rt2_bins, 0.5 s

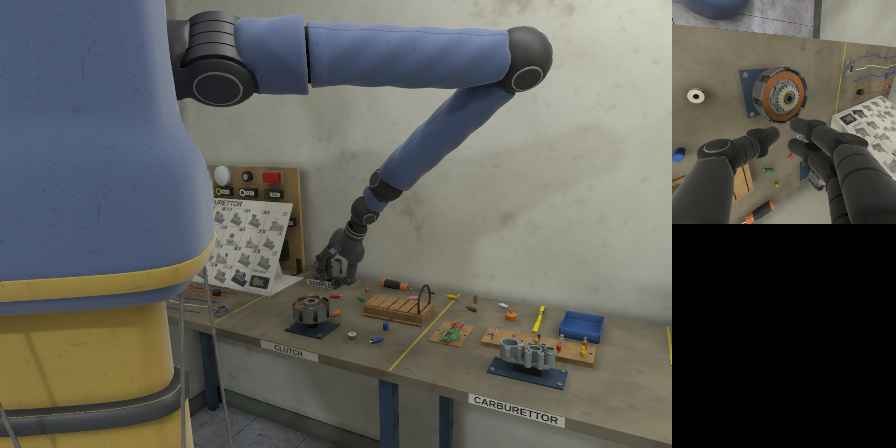R 489 -451 161, 44 34 -83, 57 61 55, 11, tips 0 -17 176, 15 16 178, -15 16 178. Base. Camera -862 -371 632, 97 -7 -22, -8 -100 -4

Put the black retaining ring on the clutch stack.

0 149 122 124 81 182 142 237 128 128 128 128 128 128 128 128 128 128 128 128
